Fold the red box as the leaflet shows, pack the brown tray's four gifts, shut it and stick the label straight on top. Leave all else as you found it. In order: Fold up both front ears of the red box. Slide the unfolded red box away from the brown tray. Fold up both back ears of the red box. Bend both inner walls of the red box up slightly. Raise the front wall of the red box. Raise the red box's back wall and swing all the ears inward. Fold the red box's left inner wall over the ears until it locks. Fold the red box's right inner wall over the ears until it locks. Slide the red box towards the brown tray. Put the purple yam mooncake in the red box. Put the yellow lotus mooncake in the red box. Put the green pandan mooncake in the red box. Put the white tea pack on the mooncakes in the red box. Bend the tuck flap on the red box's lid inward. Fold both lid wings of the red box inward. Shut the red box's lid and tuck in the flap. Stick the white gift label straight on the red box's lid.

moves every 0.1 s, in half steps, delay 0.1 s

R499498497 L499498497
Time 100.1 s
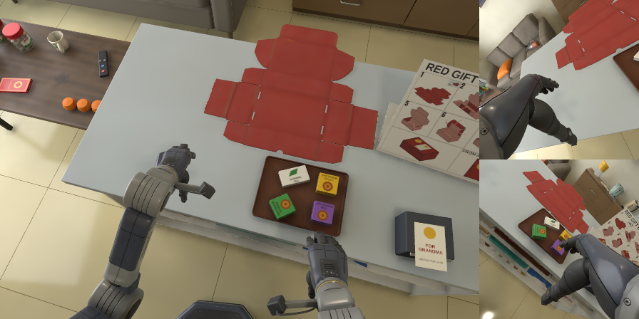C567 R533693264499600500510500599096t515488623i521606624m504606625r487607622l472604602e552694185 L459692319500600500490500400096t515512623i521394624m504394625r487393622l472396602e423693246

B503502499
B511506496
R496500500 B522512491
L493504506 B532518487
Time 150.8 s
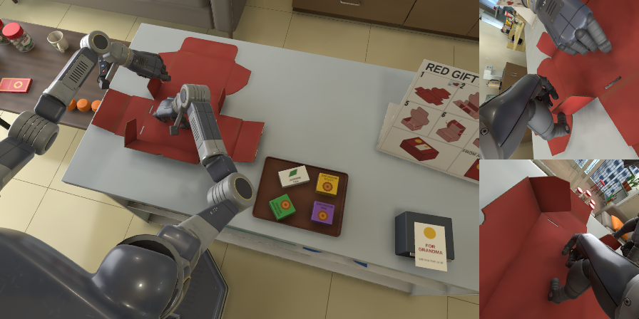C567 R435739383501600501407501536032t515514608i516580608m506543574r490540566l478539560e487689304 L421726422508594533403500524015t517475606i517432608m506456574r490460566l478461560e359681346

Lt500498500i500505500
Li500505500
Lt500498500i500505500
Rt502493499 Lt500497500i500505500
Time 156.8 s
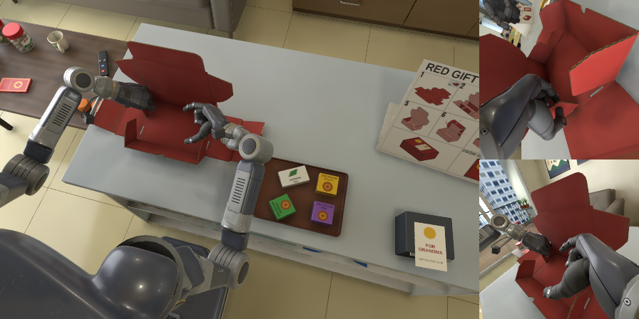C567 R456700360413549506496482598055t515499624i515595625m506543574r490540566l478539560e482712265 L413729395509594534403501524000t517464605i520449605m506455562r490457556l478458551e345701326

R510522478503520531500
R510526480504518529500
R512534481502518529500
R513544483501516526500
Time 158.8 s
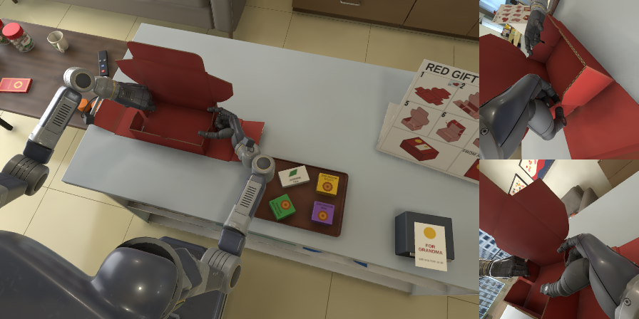C567 R466720374405512528528501596049t522502625i519590626m506543574r490540566l478539560e479713264 L413729395509594534403501524000t517464605i520449605m506455562r490457556l478458551e345701326

Rt484496498i495508498
Rt483495497i494508498
Rt490497499i494502499
R500504504500500500500t494503500i496496500m500500498r500500498l501501498
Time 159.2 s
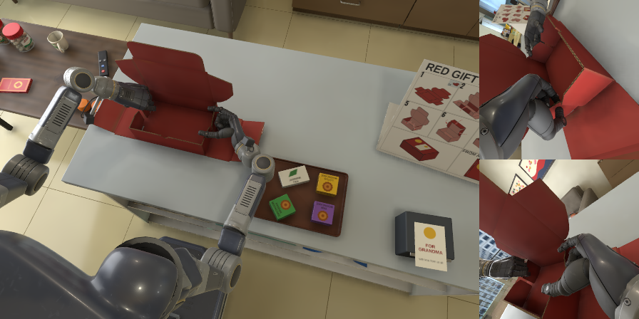C567 R466720375405512528528501596049t520503625i519592626m506543574r490540566l478539560e479713264 L413729395509594534403501524000t517464605i520449605m506455562r490457556l478458551e345701326

Rt495504500i496494500m500500497r500500497
Rm500500497r500500497l501500497
Rt497504500m500500497r500500497l500500497
Rm500500497r500500497
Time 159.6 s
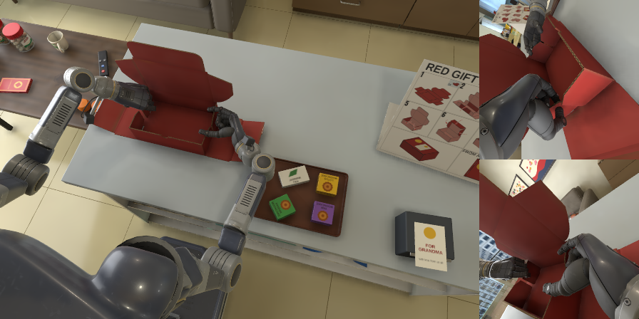C567 R466720375405512528528500596044t519505625i517586627m506543570r490540562l479539556e479713265 L413729395509594534403501524000t517464605i520449605m506455562r490457556l478458551e345701326

R499502502500500500500m500500497r500500497l500500498
Rm500500497r500500497l501501498
Rm500500497r500501498l501501498
Rm500500497r500501498l500501498
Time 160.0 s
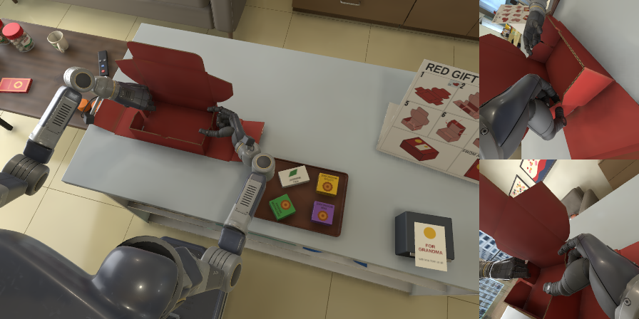C567 R467719375405512528528500596043t518506625i516586627m506543566r490540559l479540554e479713265 L413729395509594534403501524000t517464605i520449605m506455562r490457556l478458551e345701326

R499502502m500501498
Rr499501499l500501499
Rm500501499
Rr500502499
hold
Rt497501500i499501500m500500501r500501500 Lt501491496i501508496
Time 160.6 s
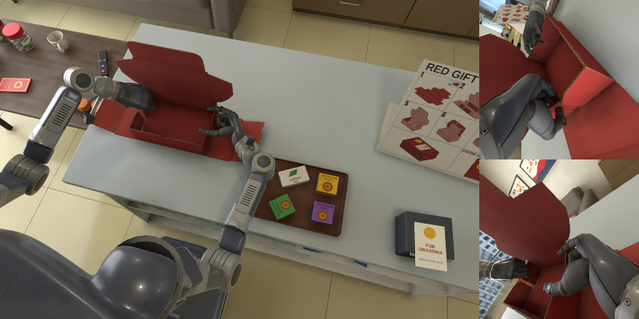C567 R467719375405512528528500596044t518506625i516586627m506545564r490543557l479542552e479713265 L413729395509594534403501524000t517464605i520449605m506455562r490457556l478458551e345701326

Rt497497500i499505500m500499504r500498502l500500501 L499520504t500499500i500501500
Rt497493499i499509499m500498508r500498507l501498505 L499518502t500502500i500499500
Rt497493499i499509499m500499508r500499505l501498507 L499512502t500503500i499497500
Rt497494499i500508498m500500506r500500503 L499508502t500504500i499496500
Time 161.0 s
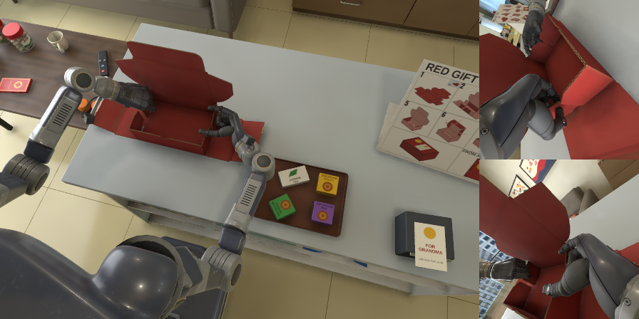C567 R467719376405512528528500596052t518500625i515592626m506543571r490541562l479540557e479713265 L414729395509594533403500524000t517466605i520448605m506454560r490457556l478458551e345701326

Rt495496499i499507498r500500502l500499502 L499504502t500507502i498490501m500502504r500501502l500501501
Rt494497499r500500502l500500501 L497500501t499515501i498482501m500502509r500502504l500501504
R499504497i499504499r500500502l500500501 L497498501t497522505i497479502m500501512r500503505l500501503
Rt493498500i498502500r500500502 L500494500t498518504i498484502m500500509r500501506l501501505
